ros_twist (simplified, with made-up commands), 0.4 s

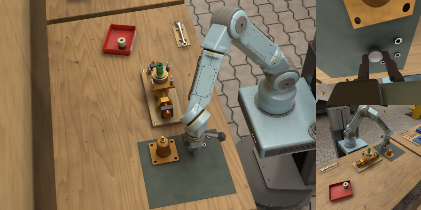R 455 247 33, 0 0 -100, 0 -100 0, 30. Base. Camera 693 1209 1480, -8 -64 -77, -98 18 -5

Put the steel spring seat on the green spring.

twist: {linear: {x: 0.039, y: -0.172, z: 0.136}, angular: {x: 0.00, y: 0.00, z: 0.00}}
gripper: {position: 0.000}
cmd_vel: {linear: {x: 0.000, y: 0.000}, angular: {z: 0.000}}
